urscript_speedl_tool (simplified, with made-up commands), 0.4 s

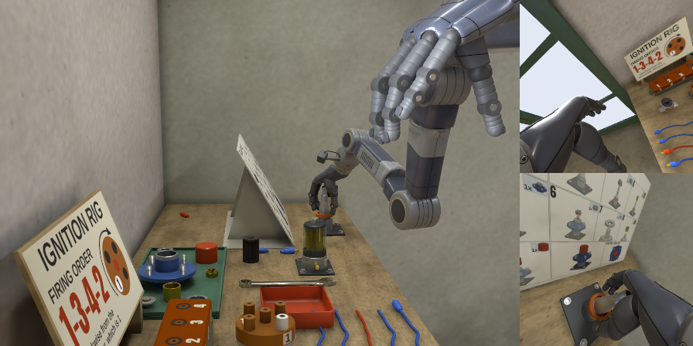R 187 390 1625, 0 100 0, -57 0 82, 56, tips 15 11 124, 24 82 126, 6 83 125, -10 39 64, -22 39 58. L 169 50 537, 0 100 0, 98 0 21, 96, tips 15 12 123, 21 -106 124, 4 -106 125, -13 -107 122, -28 -104 102. Base. Camera 461, 0 17 98, 100 0 0

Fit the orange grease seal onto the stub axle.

right: speedl(in_tool([-0.001, -0.001, -0.003, 0.00, 0.00, 0.00]), a=5)
right: rq_move(120)
right: set_thumb([0.000, 0.010, 0.000])
right: set_index([0.000, -0.010, 0.000])
right: set_middle([0.000, -0.010, 0.000])
right: set_ring([0.000, 0.002, 0.002])
right: set_little([0.002, -0.003, 0.001])
left: speedl(in_tool([0.000, 0.000, 0.000, 0.00, 0.00, 0.00]), a=5)
left: rq_move(0)
left: set_thumb([0.000, 0.000, 0.000])
left: set_index([0.000, 0.000, 0.000])
left: set_middle([0.000, 0.000, 0.000])
left: set_ring([0.000, 0.000, 0.000])
left: set_little([0.000, 0.000, 0.000])
set_base([0.000, 0.000, 0.000])
